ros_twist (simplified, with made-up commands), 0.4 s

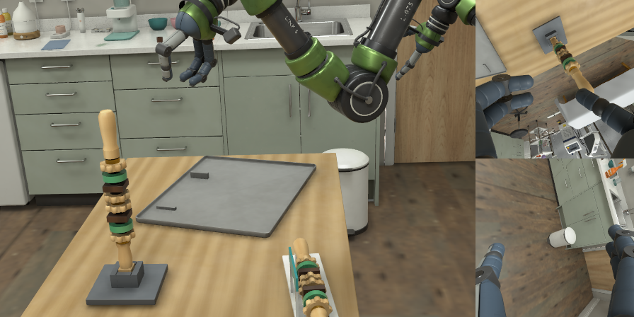R 496 -230 240, 83 -12 -54, 38 -58 72, 126, tips 0 -75 146, 12 74 147, -12 74 147. L 272 730 388, 19 37 -91, -30 90 30, 47, tips 0 33 129, 12 -32 131, -12 -32 131. Base. Camera -695 1393 675, 72 -59 -35, -65 -76 -6

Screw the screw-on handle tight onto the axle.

finished: true
